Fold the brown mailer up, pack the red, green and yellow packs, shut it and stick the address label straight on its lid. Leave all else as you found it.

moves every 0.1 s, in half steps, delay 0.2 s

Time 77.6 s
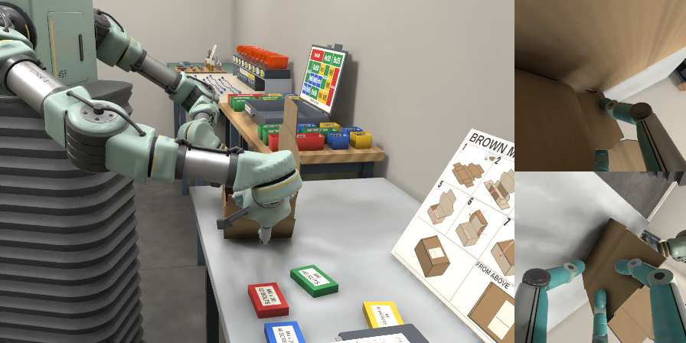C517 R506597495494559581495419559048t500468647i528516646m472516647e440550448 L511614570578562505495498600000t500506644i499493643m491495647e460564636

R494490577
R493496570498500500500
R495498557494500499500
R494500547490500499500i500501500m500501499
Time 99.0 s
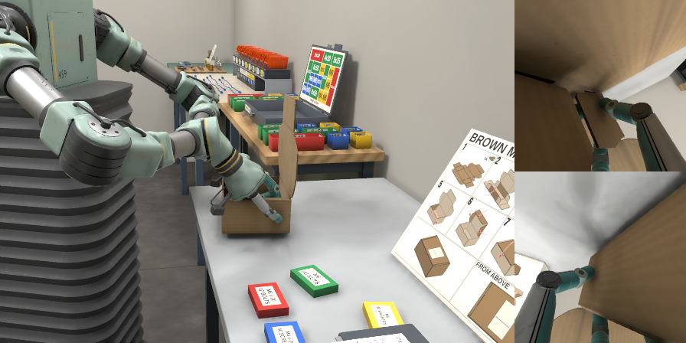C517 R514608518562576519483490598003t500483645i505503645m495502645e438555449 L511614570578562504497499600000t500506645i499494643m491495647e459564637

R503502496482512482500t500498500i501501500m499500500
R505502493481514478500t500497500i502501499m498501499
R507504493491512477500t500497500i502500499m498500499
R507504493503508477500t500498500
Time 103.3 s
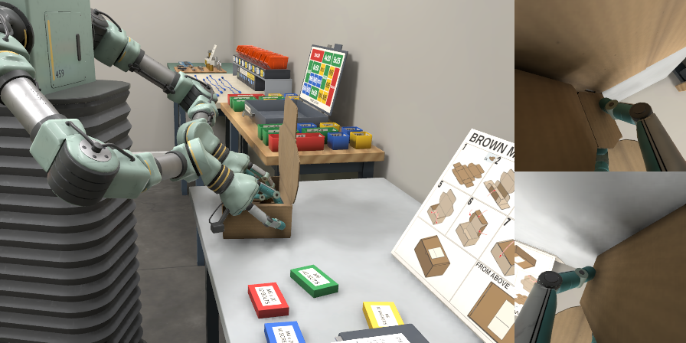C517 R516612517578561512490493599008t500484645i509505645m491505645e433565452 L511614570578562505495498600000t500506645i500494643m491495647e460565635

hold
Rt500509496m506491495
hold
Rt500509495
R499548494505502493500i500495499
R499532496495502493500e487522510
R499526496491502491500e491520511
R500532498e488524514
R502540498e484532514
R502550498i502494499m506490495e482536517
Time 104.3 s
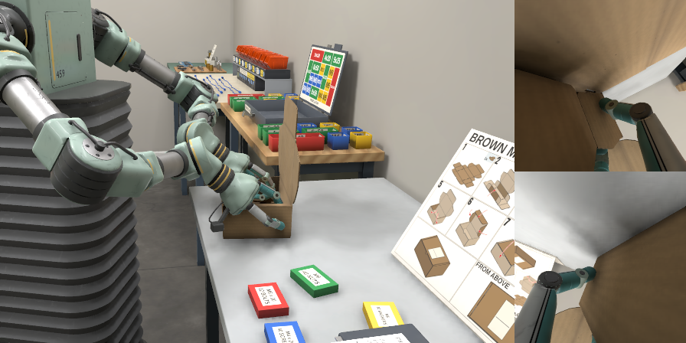C517 R516612517577563511489496599008t500485644i508506645m491506645e434564452 L511614570578562505495498600000t500507645i500494643m491495647e460565636

R502554498498504488500t500509496m506490494
R501554496
Rm506490494
hold
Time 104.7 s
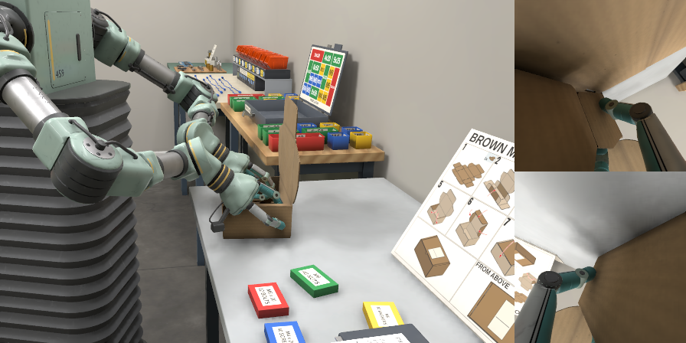C517 R516612517578562510488500599008t500485644i509506645m492505645e435564453 L511614570578562505495498600000t500507645i500494643m491495647e460564635

Ri502493498
Ri501492498
hold
Rm505489495
Ri501491499
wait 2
Ri501491498
Rm504488495
Ri501490498
R499554496509508493500
R499544496517508494500t500509495
R499534494526508495500
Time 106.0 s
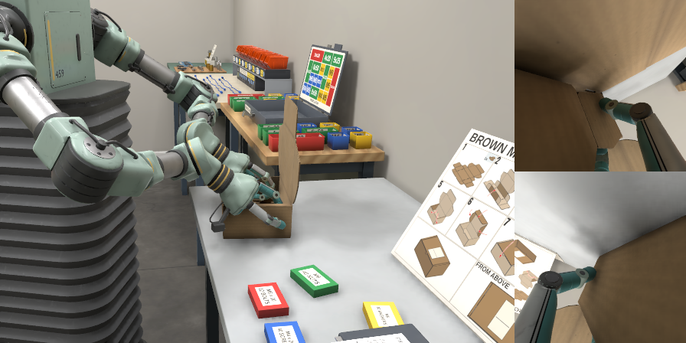C517 R516612517578562509487501599008t500485644i509506645m492505645e435564453 L511614570578562505495498600000t500507645i500494643m491495647e460564635

R501524494531508494500i500490498
R501520492529506494500
R501526492521504491500 L499518504
R501536492
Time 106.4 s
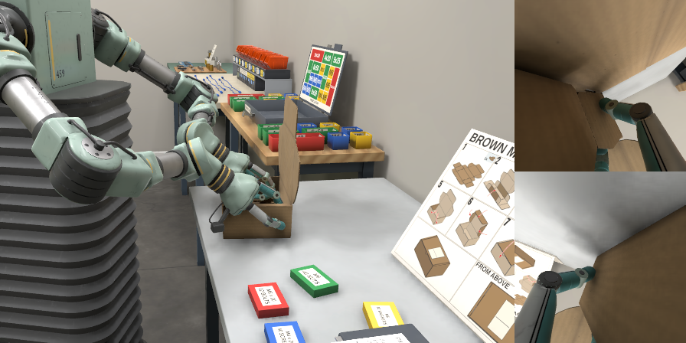C517 R516612518577562515491488599008t500484645i509503645m491505645e433564451 L511614570578562505495498600000t500506645i500494643m491495647e460565636

R501546492
R501552492i500494498
Rt500512495
Rt500512494
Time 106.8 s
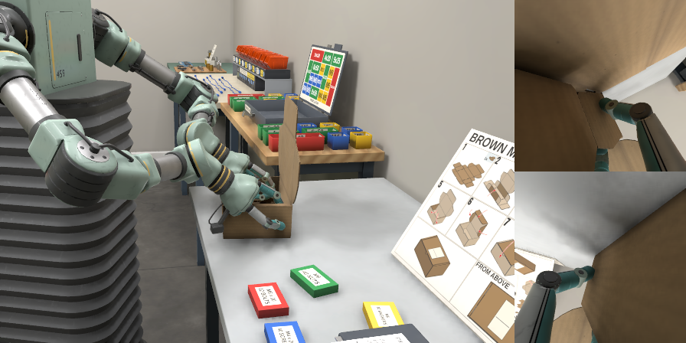C517 R516612518577562516492484598008t500483645i509503645m492504645e433565451 L511614570578562505495498600000t500507645i500494643m491495647e460565635

Ri500495498
Rt500513494m503489495
R499554490511500492500
Ri499495498
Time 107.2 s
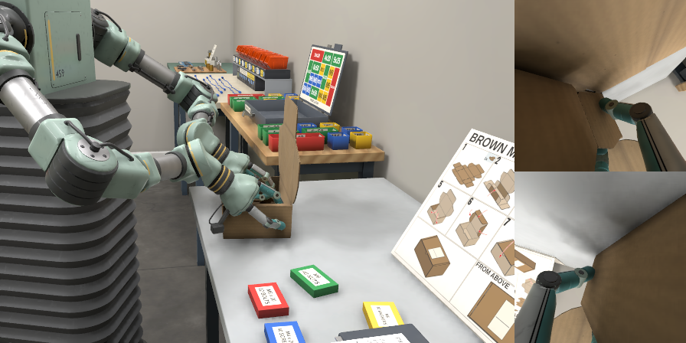C517 R516612518578561515491487599008t500484644i510503645m492505645e433564451 L511614570578562505495498600000t500507645i500494643m491495647e460565635

Rt500513494
Rm502489495
R499554492i498495498
Rt500513494
Ri498496498
Rt500514494
Rm501488495
hold
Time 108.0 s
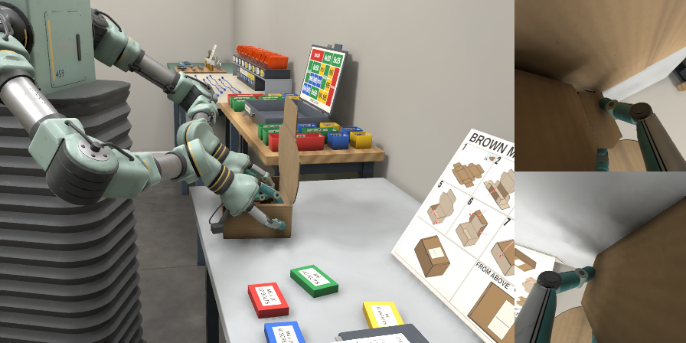C517 R516612517578561514491488599008t500485645i510504645m492505644e433564451 L511614570578562505495498600000t500507645i500494643m491495647e460565635

Ri498496498
Rt500514493i497496498
hold
R499548492511500494500t500513493i498496498m500488496
R499530494503500494500
R499510494493500491500
R499488496485498490500t500512493m500487496
R500474500478498489500
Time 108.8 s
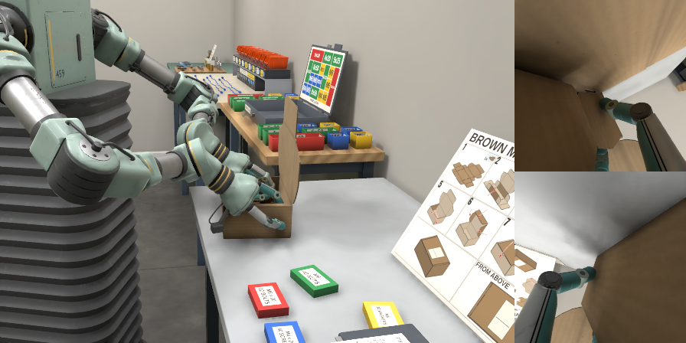C517 R516612517577563513492490599008t500486644i508506644m491506645e434564452 L511614570578562505495498600000t500507645i500494643m491495647e460565635

R496474503478502499500
R493478507481506513500t500511494m500486496e529482522
R491490507485510524500
R489500510488510528500t500510494i499494498
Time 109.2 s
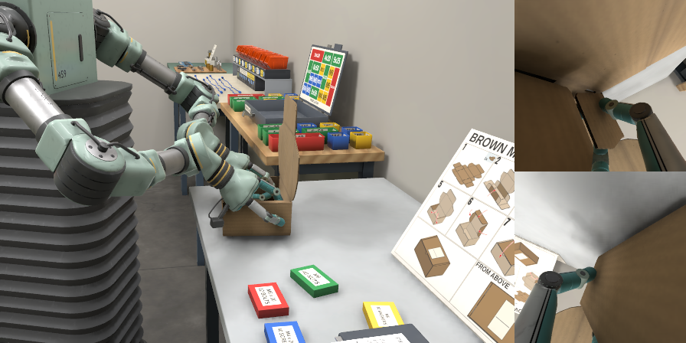C517 R516610517576564506491500600008t500486644i509506645m491506645e436564453 L511614570578562504496498600000t500506645i499494643m491495647e459564636

R491502509491508523500
Ri500494499
R493498507499502506500
R495498505i500496499
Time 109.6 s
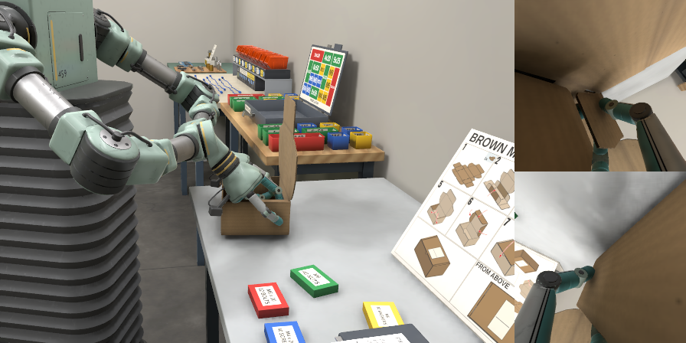C517 R515610518568574499495506600009t500483645i509504644m490503644e440561457 L511614570578562504497499600000t500506645i500494643m491495647e460564636

Ri500497499m501490496
Rt500514493m501491497
Rt500502499i499499502m498500501
Rt500498501i499501502m498503502
Rt500497501i498500502m498504502
Ri496499501
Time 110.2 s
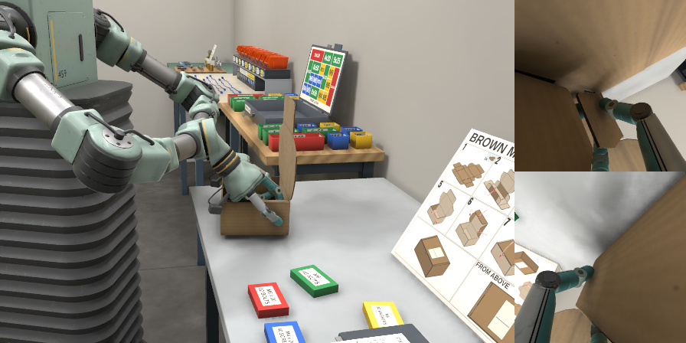C517 R514610518567574499496506600010t500481645i509504645m490503645e440561458 L511614570578562504497499600000t500506645i500494643m491495647e459564636

Ri496497500
Rt500507497i491494494m508496496
Rt500518492i480487483m521488486
Rt500527485i471482471m530483475
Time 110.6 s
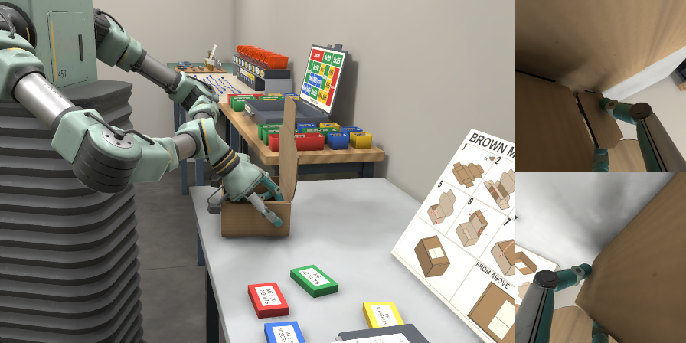C517 R514610518567574499496505600013t500478647i506505648m489506646e440561458 L511614570578562504496498600000t500506645i500494643m491495647e459564636

R498498502502498500500t500526485i472484472m528485475
R496494501506494501500i472484473m528486476
R496490499513488504500t500525485
R496488499517484506500
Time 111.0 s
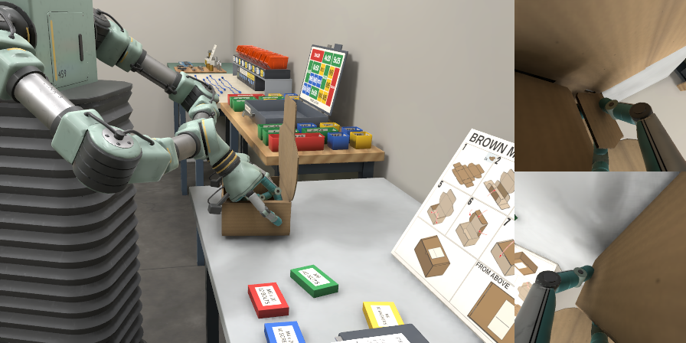C517 R514610518567574500495504600003t500483645i503502644m493502643e440561457 L511614570578562504496498600000t500506645i500494643m491495647e459564636

R496486499519484506500
R496486499519484506500
R496486499519484506500t500524486
hold
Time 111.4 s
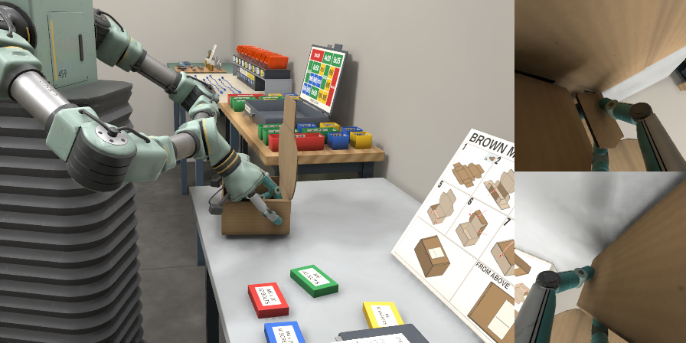C517 R514609518565576510488497599003t500483645i503502645m494503643e439558452 L511614570578562504496499600000t500506645i499494643m491495647e459564636

hold
Ri471483472
hold
hold
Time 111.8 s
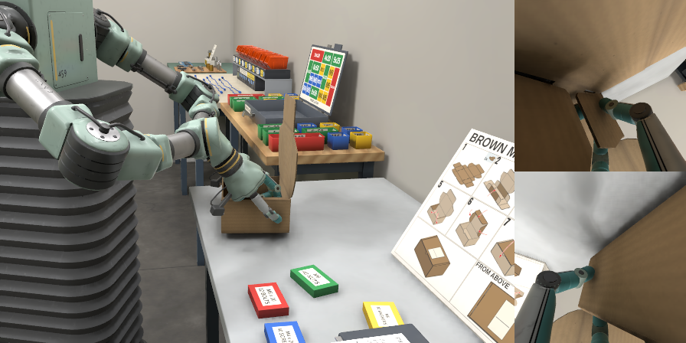C517 R514608518562576518483490598003t500483644i503502645m494503644e438557449 L511614570578562503497499600000t500506645i499494643m491495647e459564637

R500496498495502495500t500516492i480488483m519489486
R502498498488506487500t500504499i495497497m505497498
R503500496482510482500t500499500i501500500m499500500
R507502493481512478500t500497500i502501500m498501500
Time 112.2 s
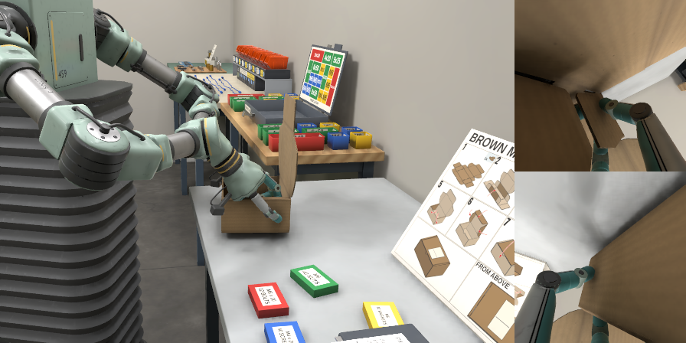C517 R514608518564575515485493599004t500483645i504503645m493504644e438557450 L511614570578562503497499600000t500506645i499494643m491495647e459564637

R507504493491512477500t500497500i502500499m497500499
R507504493503508475500
R505506493513504476500t500501500i499498498
R505506493517502478500t500503499i498497498
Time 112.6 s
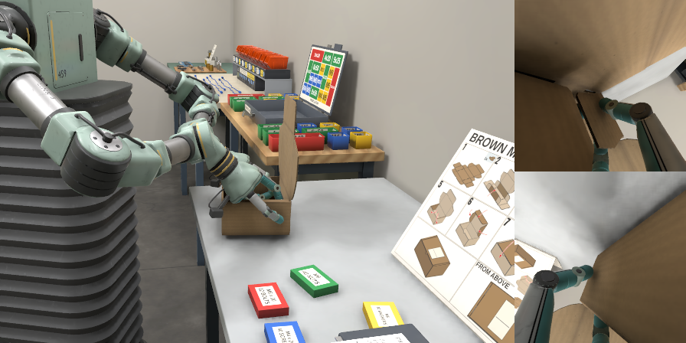C517 R515609517573568507490501600012t500480645i508507646m492507644e436562453 L511614570578562504496498600000t500506645i500494643m491495647e459564636

R503514496516500484500t500505499
R503522496t500504500m498497500
R503530496507500495500i498496498
R501534496506500497500m498496500
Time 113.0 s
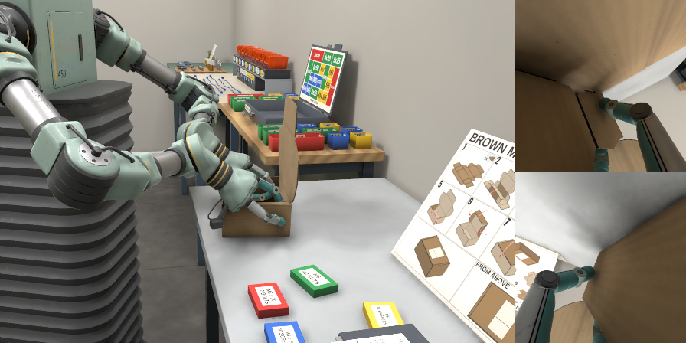C517 R516610517579560512490493599009t500484644i508506645m491507644e432566451 L511614570578562505496498600000t500507645i500494643m491495647e459564636

R501542496i498496499m498496500
R501550494504500499500
R501550494t500503499
Rt500504498i501496500
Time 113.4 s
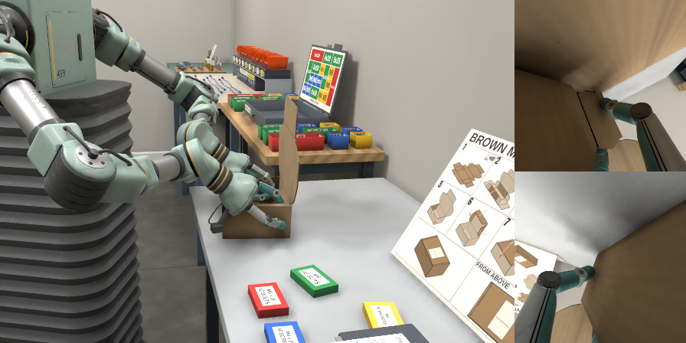C517 R516612517578561513490491599008t500483645i505505644m489506644e432567452 L511614570578562505495498600000t500506645i500494643m491495647e460564635

Rm501497499
Ri502497500
R501542494505502489500t500505497i503496500m502496498
hold
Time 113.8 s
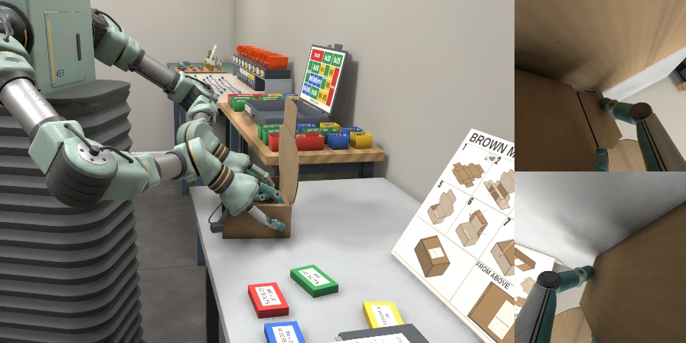C517 R516612517577563513490492599008t500483645i504505644m488506645e432566452 L511614570578562505495498600000t500506645i500494643m491495647e460564635

Rt500506497i504496501m503496498
hold
R501544494i504496501m503496498
R501548494t500507497m503496498
R501550494
R501552494t500507497i503496500m504496498
Rt500507497i503496500
Rt500508497
